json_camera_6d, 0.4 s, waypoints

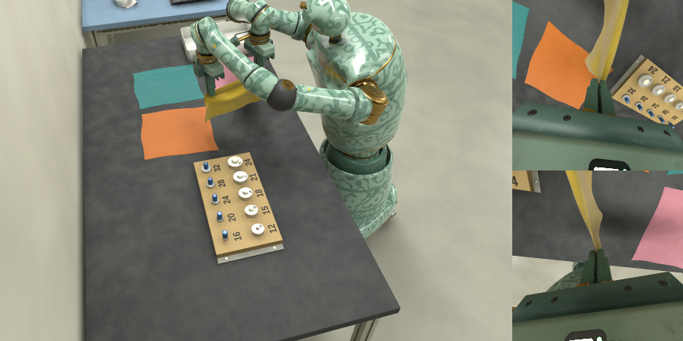R 9 -335 1542, -1 70 71, -58 -59 57, 2. L -147 -257 1469, 0 69 72, 58 59 -57, 3. Base. Camera 1078, 0 -69 -72
{"right": {"position": [0.009, -0.335, 1.542], "rotation": [-0.817, 0.405, -0.410, -0.576, -0.588, 0.567], "gripper": 0.002}, "left": {"position": [-0.147, -0.257, 1.469], "rotation": [0.817, -0.418, 0.398, 0.577, 0.590, -0.565], "gripper": 0.003}, "base": [0.000, 0.000, 0.000]}

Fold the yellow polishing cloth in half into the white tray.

{"right": {"position": [0.009, -0.334, 1.541], "rotation": [-0.822, 0.401, -0.405, -0.569, -0.591, 0.571], "gripper": 0.004}, "left": {"position": [-0.150, -0.257, 1.469], "rotation": [0.825, -0.411, 0.389, 0.565, 0.595, -0.571], "gripper": 0.005}, "base": [0.000, 0.000, 0.000]}
